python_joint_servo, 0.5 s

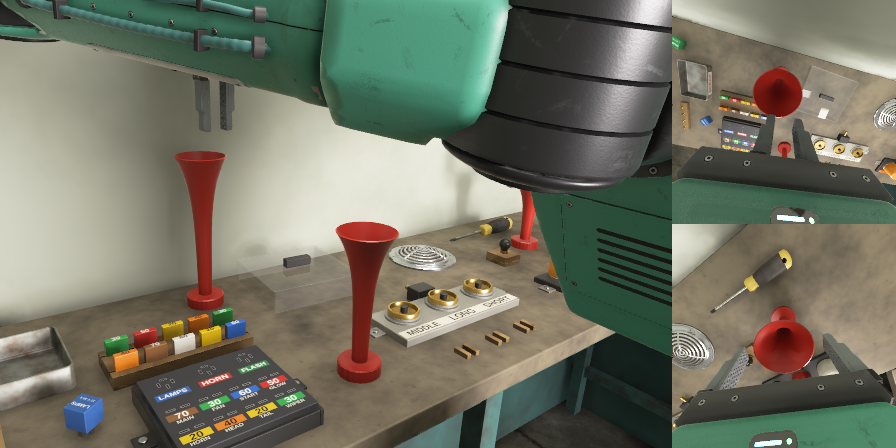R joints 95 65 -104 81 -87 81 -146, 619 -533 154, 0 -1 -100, -33 -94 1, 104. L joints 99 34 -89 82 -84 97 -126, 675 192 304, 1 0 -100, 11 -99 0, 25. Torso joints 672. Base. Camera -103 508 412, 78 -55 -30, -56 -83 4
right.servo_j([1.656, 1.136, -1.816, 1.407, -1.518, 1.408, -2.543])
right.gripper.move(0.104)
left.servo_j([1.729, 0.587, -1.552, 1.423, -1.461, 1.686, -2.193])
left.gripper.move(0.025)
torso.move(0.672)
base.move(0.000, 0.000, 0.000)

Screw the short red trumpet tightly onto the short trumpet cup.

right.servo_j([1.655, 1.130, -1.856, 1.402, -1.511, 1.368, -2.543])
left.servo_j([1.721, 0.587, -1.536, 1.421, -1.469, 1.696, -2.193])
torso.move(0.671)
